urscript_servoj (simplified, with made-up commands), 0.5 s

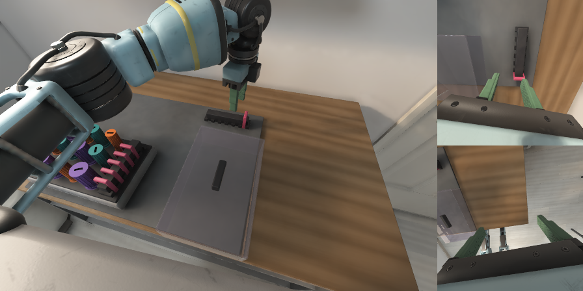R joints 13 133 41 113 133 -87 44, 412 -282 1083, 0 0 -100, 0 -100 0, 110. L joints 122 6 -81 56 -94 98 -56, 627 44 904, -2 0 -100, 96 -27 -2, 46. Torso joints 334. Base. Head 11 52. Camera 211 15 1227, 60 12 -79, 20 -98 0
right: servoj([0.2320, 2.3268, 0.7159, 1.9687, 2.3195, -1.5138, 0.7729])
right: rq_move(0)
left: servoj([2.1345, 0.1060, -1.4091, 0.9815, -1.6454, 1.7186, -0.9695])
left: rq_move(148)
set_torso([0.334])
set_base([0.000, 0.000, 0.0000])
set_head([0.2002, 0.9086])

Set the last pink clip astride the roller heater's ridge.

right: servoj([0.2323, 2.3256, 0.7159, 1.9690, 2.3199, -1.5135, 0.7727])
left: servoj([2.1240, -0.0581, -1.4274, 0.6967, -1.6820, 1.6553, -0.8969])
